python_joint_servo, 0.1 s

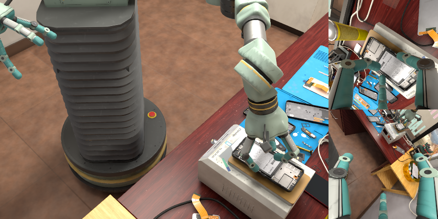R joints 62 41 -30 133 -121 100 -117, 418 -78 312, 28 73 -62, 96 -27 11, 142, tips 0 -82 147, 71 41 147, -71 41 147. L joints 97 42 -103 51 -125 89 -88, 674 494 174, 26 27 -93, 31 -93 -19, 52, tips 0 43 147, 13 -8 127, -36 -24 146. Torso joints 302. Camera 1109 226 822, -68 2 -73, 3 100 0
right.servo_j([1.077, 0.724, -0.520, 2.329, -2.111, 1.737, -2.034])
right.gripper.move(0.142)
right.move_thumb(0.000, -0.082, 0.147)
right.move_index(0.071, 0.041, 0.147)
right.move_middle(-0.071, 0.041, 0.147)
left.servo_j([1.701, 0.736, -1.805, 0.899, -2.185, 1.547, -1.537])
left.gripper.move(0.052)
left.move_thumb(0.000, 0.043, 0.147)
left.move_index(0.013, -0.008, 0.127)
left.move_middle(-0.036, -0.024, 0.146)
torso.move(0.302)

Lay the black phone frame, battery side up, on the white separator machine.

left.servo_j([1.697, 0.731, -1.803, 0.883, -2.179, 1.542, -1.553])
left.gripper.move(0.036)
left.move_thumb(0.000, 0.026, 0.142)
left.move_index(0.013, -0.008, 0.128)
left.move_middle(-0.022, -0.005, 0.139)
